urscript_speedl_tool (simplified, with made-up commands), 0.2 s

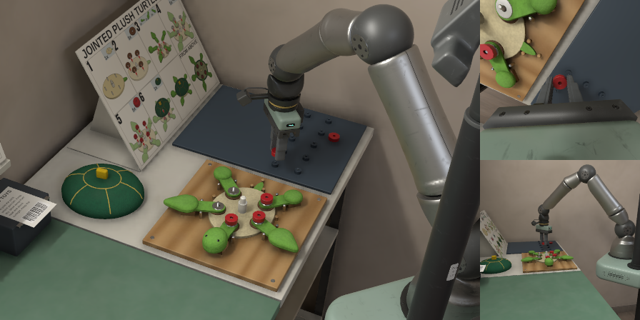R 150 1050 1414, 0 100 0, -27 0 96, 25. Base. Camera 1104, 4 61 79, 100 -6 0

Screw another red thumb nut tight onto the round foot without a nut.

speedl(in_tool([0.089, -0.051, -0.014, 0.00, 0.00, -1.40]), a=5)
rq_move(255)
set_base([0.000, 0.000, 0.00])
